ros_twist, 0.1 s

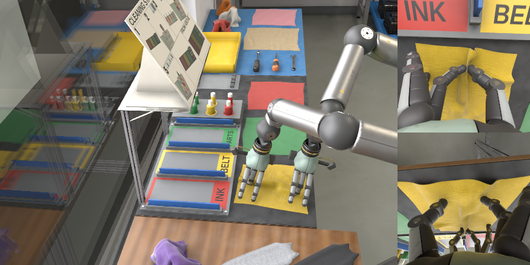R 531 71 22, 23 3 -97, -18 98 -1, 65, tips 0 -42 145, 23 103 129, 0 41 147, -23 103 129. L 688 97 21, 25 4 -97, 13 -99 0, 0, tips 0 16 146, 23 -87 141, 0 -2 147, -23 -78 145. Base. Camera 396 1267 1097, 30 -76 -58, -94 -33 -7

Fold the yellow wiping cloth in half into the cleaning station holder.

right_twist: {linear: {x: -0.001, y: 0.003, z: -0.027}, angular: {x: 0.00, y: 0.00, z: 0.00}}
right_gripper: {position: 0.066}
right_thumb: {thumb_x: 0.000, thumb_y: 0.000, thumb_z: 0.000}
right_index: {index_x: 0.000, index_y: 0.000, index_z: 0.000}
right_middle: {middle_x: 0.000, middle_y: 0.000, middle_z: 0.000}
right_ring: {ring_x: 0.000, ring_y: 0.000, ring_z: 0.000}
left_twist: {linear: {x: 0.000, y: 0.000, z: 0.000}, angular: {x: 0.00, y: 0.00, z: 0.00}}
left_gripper: {position: 0.001}
left_thumb: {thumb_x: 0.000, thumb_y: 0.000, thumb_z: 0.000}
left_index: {index_x: 0.000, index_y: 0.000, index_z: 0.000}
left_middle: {middle_x: 0.000, middle_y: 0.000, middle_z: 0.000}
left_ring: {ring_x: 0.000, ring_y: 0.000, ring_z: 0.000}
cmd_vel: {linear: {x: 0.000, y: 0.000}, angular: {z: 0.00}}
